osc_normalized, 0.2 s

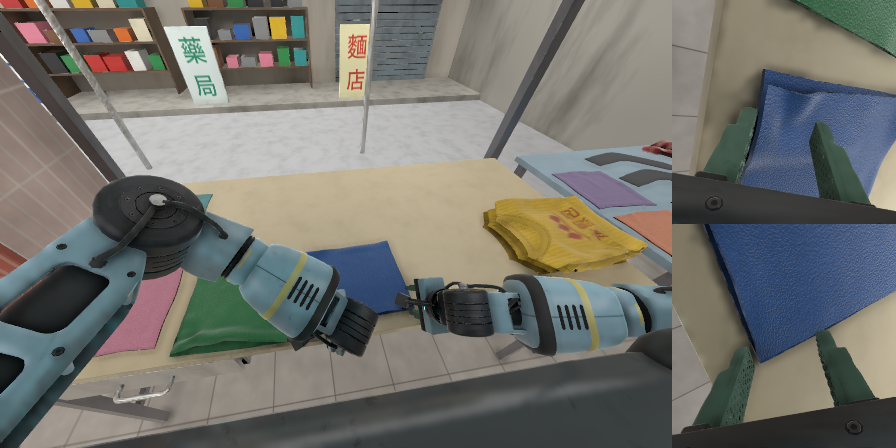R 396 -246 840, 53 5 -85, 85 -3 53, 50. L 389 -21 840, 48 17 -86, 87 4 50, 44. Base. Head -8 45. Camera 148 -11 1396, 70 -10 -71, -14 -99 0

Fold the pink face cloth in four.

[0.000, 0.000, 0.000, 0.000, 0.000, 0.000, 0.09, 0.001, 0.000, 0.002, 0.000, 0.000, 0.000, 0.09, 0.000, 0.000, 0.000, 0.000, 0.000]
